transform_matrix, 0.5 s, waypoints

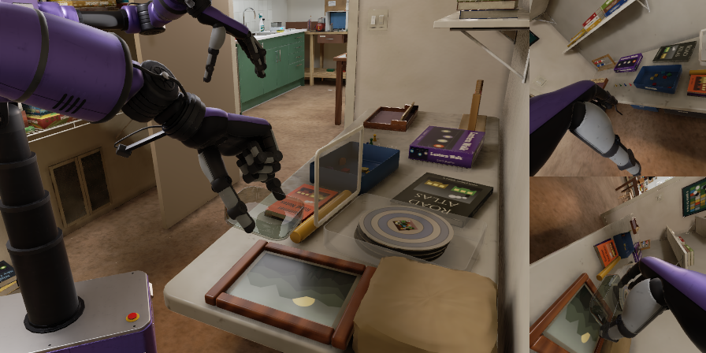R 640 -645 174, 39 -38 -84, 69 72 0, 85, tips 27 6 218, 26 157 220, 11 79 110, -17 76 98, -38 74 89. L 763 76 344, 0 0 -100, -100 0 0, 168, tips 26 19 216, 37 -182 218, 7 -183 219, -22 -184 213, -49 -181 180. Camera 417 -1417 575, 26 88 -39, 95 -30 -4
right matrix: -0.608 0.689 0.394 0.640 0.577 0.725 -0.376 -0.645 -0.545 -0.001 -0.839 0.174; gripper: 0.085; thumb: 0.027 0.006 0.218; index: 0.026 0.157 0.220; middle: 0.011 0.079 0.110; ring: -0.017 0.076 0.098; little: -0.038 0.074 0.089
left matrix: 0.001 -1.000 -0.001 0.763 -1.000 -0.001 0.000 0.076 0.000 0.001 -1.000 0.344; gripper: 0.168; thumb: 0.026 0.019 0.216; index: 0.037 -0.182 0.218; middle: 0.007 -0.183 0.219; ring: -0.022 -0.184 0.213; little: -0.049 -0.181 0.180

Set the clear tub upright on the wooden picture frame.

right matrix: -0.604 0.618 0.503 0.669 0.474 0.786 -0.397 -0.721 -0.641 -0.001 -0.768 0.101; gripper: 0.070; thumb: 0.026 0.023 0.218; index: 0.027 0.141 0.220; ring: -0.018 0.076 0.097
left matrix: 0.001 -1.000 0.000 0.763 -1.000 -0.001 0.000 0.076 0.000 0.000 -1.000 0.343
